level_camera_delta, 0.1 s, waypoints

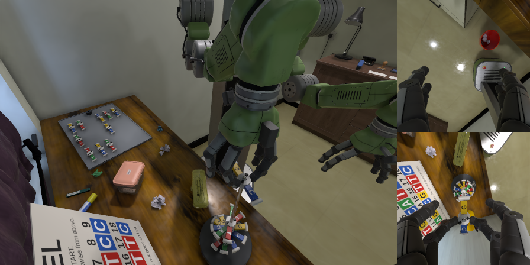R 89 279 228, 2 100 -6, 94 0 35, 88, tips 19 -54 147, 18 50 150, -18 18 146, -18 -18 146. L 480 423 365, 0 100 0, -96 0 27, 126, tips 18 74 147, 18 -74 147, -18 -74 147, -18 74 147. Base. Camera 579, 2 63 78, 100 -3 0

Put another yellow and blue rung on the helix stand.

R500551499484500495501t500500500i500500500m500486495r500515495 L500500500500500500500 B500500500
